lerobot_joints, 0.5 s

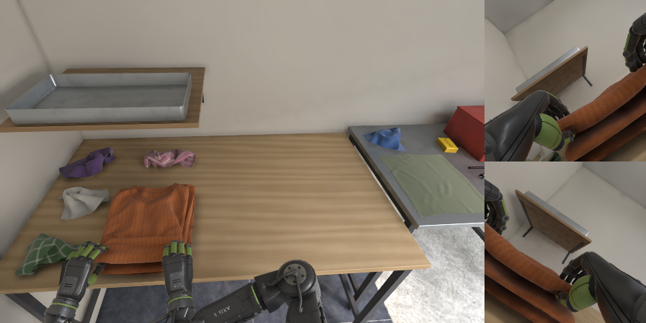R joints 85 11 -109 115 -18 -98 105, 506 70 73, 85 16 -50, 49 8 87, 22, tips 14 28 125, 21 65 126, 4 64 125, -13 64 122, -28 66 109. L joints 72 81 -96 130 -45 -48 120, 510 271 73, 86 -15 -50, -49 9 -87, 22, tips 15 -27 125, 21 -65 125, 4 -65 125, -13 -65 121, -28 -66 109. Torso joints 236. Base. Camera 85 -100 777, 76 -6 -65, -6 -100 1
{"right_j1.pos": 85.3, "right_j2.pos": 10.9, "right_j3.pos": -108.6, "right_j4.pos": 115.2, "right_j5.pos": -18.1, "right_j6.pos": -98.2, "right_j7.pos": 105.2, "right_grip.pos": 22, "right_thumb_x.pos": 14.2, "right_thumb_y.pos": 27.9, "right_thumb_z.pos": 124.6, "right_index_x.pos": 21.1, "right_index_y.pos": 64.5, "right_index_z.pos": 125.9, "right_middle_x.pos": 3.7, "right_middle_y.pos": 64.5, "right_middle_z.pos": 125.5, "right_ring_x.pos": -12.8, "right_ring_y.pos": 64.4, "right_ring_z.pos": 121.6, "right_little_x.pos": -27.9, "right_little_y.pos": 66.2, "right_little_z.pos": 109.4, "left_j1.pos": 71.8, "left_j2.pos": 80.8, "left_j3.pos": -96.4, "left_j4.pos": 129.6, "left_j5.pos": -45.0, "left_j6.pos": -47.6, "left_j7.pos": 119.8, "left_grip.pos": 23, "left_thumb_x.pos": 14.9, "left_thumb_y.pos": -27.4, "left_thumb_z.pos": 124.6, "left_index_x.pos": 20.7, "left_index_y.pos": -64.5, "left_index_z.pos": 125.2, "left_middle_x.pos": 3.9, "left_middle_y.pos": -64.8, "left_middle_z.pos": 125.4, "left_ring_x.pos": -12.5, "left_ring_y.pos": -64.7, "left_ring_z.pos": 121.4, "left_little_x.pos": -27.6, "left_little_y.pos": -66.2, "left_little_z.pos": 109.1, "t1.pos": 236.2, "forward.pos": 0.0, "left.pos": 0.0, "turn_left.pos": 0.0}

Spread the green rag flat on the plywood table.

{"right_j1.pos": 85.0, "right_j2.pos": 10.7, "right_j3.pos": -107.7, "right_j4.pos": 118.0, "right_j5.pos": -17.2, "right_j6.pos": -100.6, "right_j7.pos": 103.7, "right_grip.pos": 36, "right_thumb_x.pos": 14.9, "right_thumb_y.pos": 22.0, "right_thumb_z.pos": 124.6, "right_index_x.pos": 21.1, "right_index_y.pos": 71.3, "right_index_z.pos": 125.6, "right_middle_x.pos": 3.7, "right_middle_y.pos": 71.6, "right_middle_z.pos": 125.5, "right_ring_x.pos": -12.8, "right_ring_y.pos": 71.4, "right_ring_z.pos": 121.6, "right_little_x.pos": -27.9, "right_little_y.pos": 73.8, "right_little_z.pos": 109.4, "left_j1.pos": 71.8, "left_j2.pos": 83.4, "left_j3.pos": -96.1, "left_j4.pos": 132.7, "left_j5.pos": -43.2, "left_j6.pos": -47.3, "left_j7.pos": 118.3, "left_grip.pos": 35, "left_thumb_x.pos": 14.9, "left_thumb_y.pos": -22.6, "left_thumb_z.pos": 124.7, "left_index_x.pos": 20.7, "left_index_y.pos": -70.9, "left_index_z.pos": 125.2, "left_middle_x.pos": 3.9, "left_middle_y.pos": -71.0, "left_middle_z.pos": 125.3, "left_ring_x.pos": -12.6, "left_ring_y.pos": -72.2, "left_ring_z.pos": 121.3, "left_little_x.pos": -27.6, "left_little_y.pos": -73.8, "left_little_z.pos": 109.1, "t1.pos": 236.1, "forward.pos": -0.2, "left.pos": -0.1, "turn_left.pos": 0.0}
